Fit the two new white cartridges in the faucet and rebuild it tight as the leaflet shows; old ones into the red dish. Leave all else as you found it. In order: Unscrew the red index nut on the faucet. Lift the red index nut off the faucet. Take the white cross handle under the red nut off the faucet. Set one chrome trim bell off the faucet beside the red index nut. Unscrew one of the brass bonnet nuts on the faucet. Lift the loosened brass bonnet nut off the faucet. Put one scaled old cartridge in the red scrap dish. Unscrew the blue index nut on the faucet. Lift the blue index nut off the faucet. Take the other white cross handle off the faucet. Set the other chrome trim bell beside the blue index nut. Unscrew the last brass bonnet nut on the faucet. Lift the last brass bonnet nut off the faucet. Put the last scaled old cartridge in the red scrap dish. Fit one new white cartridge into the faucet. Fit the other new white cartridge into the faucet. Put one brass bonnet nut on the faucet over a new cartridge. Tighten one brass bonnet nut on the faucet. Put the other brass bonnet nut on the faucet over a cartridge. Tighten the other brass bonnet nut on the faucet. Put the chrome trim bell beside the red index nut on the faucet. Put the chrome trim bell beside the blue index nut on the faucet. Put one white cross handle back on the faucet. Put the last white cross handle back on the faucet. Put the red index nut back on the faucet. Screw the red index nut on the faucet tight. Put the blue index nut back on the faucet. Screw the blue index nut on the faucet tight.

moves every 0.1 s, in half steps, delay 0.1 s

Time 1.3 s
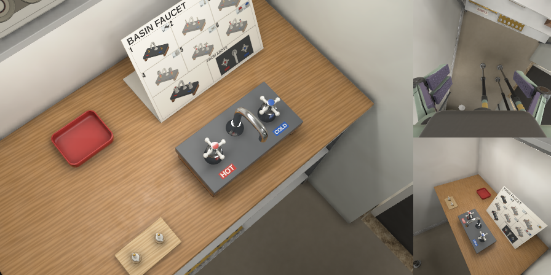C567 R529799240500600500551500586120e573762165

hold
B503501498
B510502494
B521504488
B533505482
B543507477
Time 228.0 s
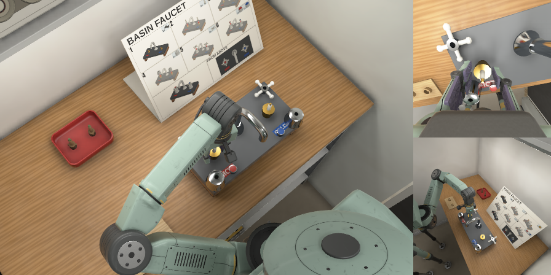C567 R521803367500600500581500559043e471758293

R500500500500390500500e499500498
R500498500500392500500e497504503
R498500501500392500500e498504501
R500500500500392500500e499500498
R500500500500392500500e498502501
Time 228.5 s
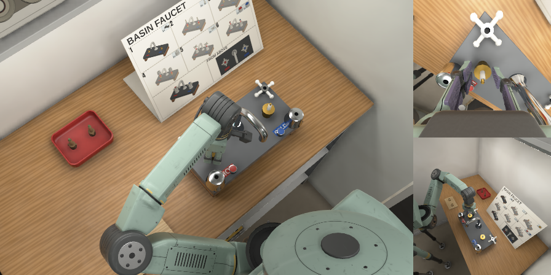C567 R521803367500600500497500600043e472758293

R500500500500392500500e496506502
R500500500500392500500e499502498
R500500500500390500500e501498497
R500500500500390500500e500500500
R500500500500390500500e496506502
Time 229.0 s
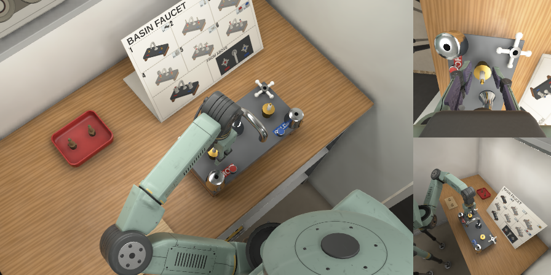C567 R521803367500600500416500554043e471758293

R500500500500392500500e500500500
R500500500500392500500e501496497
R500500500500392500500e503494497
R500500500500388500500e503494497
R500500500500390500500e503496497
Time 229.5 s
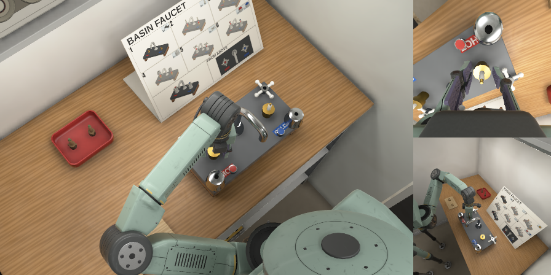C567 R521803367500600500408500461043e472758292

R500500500500392500500e500502500
R500500500500392500500e499504503
R500500500500390500500e500500500
R500500500500390500500e502496499
R500500500500390500500e499502503
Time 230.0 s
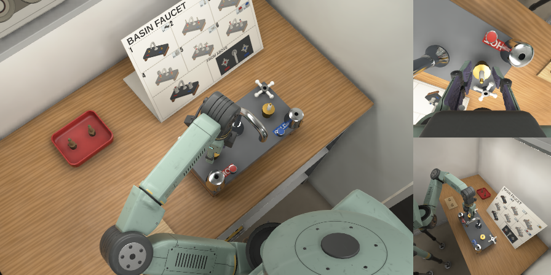C567 R521803367500600500480500402043e472757292

R500500500500392500500e508486494
R500500500500400500500e506488495
R500500500500434500500e502498499
hold
hold
